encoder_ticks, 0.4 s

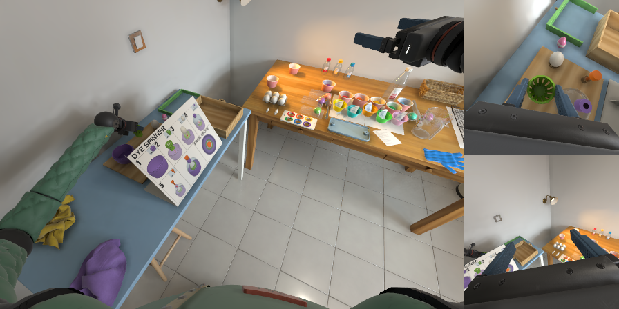R joints 15 84 0 143 40 -42 -131, 636 -342 641, 93 32 -16, 34 -93 14, 110. L joints 24 44 -22 87 -137 54 7, 899 500 107, 65 -9 -75, -14 -99 -1, 52. Torso joints 848. Base. Head 0 50. Camera 139 -2 803, 64 0 -77, 0 -100 0
2224,2999,2049,3671,2505,1566,554,110,2319,2545,1799,3032,490,2668,2122,52,848,0,0,2048,2047,2614

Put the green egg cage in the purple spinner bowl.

2229,2998,2044,3670,2505,1566,552,110,2204,2659,1854,3133,650,2636,2011,47,848,0,0,2048,2047,2614
